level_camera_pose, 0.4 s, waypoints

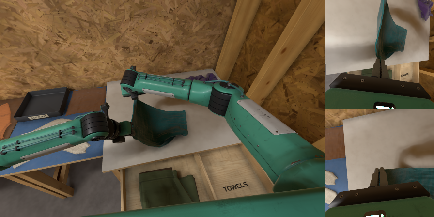R -150 564 580, -9 88 46, 98 -1 21, 4. L -135 552 335, 34 85 40, 93 -38 2, 3. Base. Head -6 49. Camera 866, 0 76 66, 100 0 0
R462641395491588546598499521004 L466638334534585540593462502003 B500500500 E500500

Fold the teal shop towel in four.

R461626394491588546598498521000 L467624333529586541594466504000
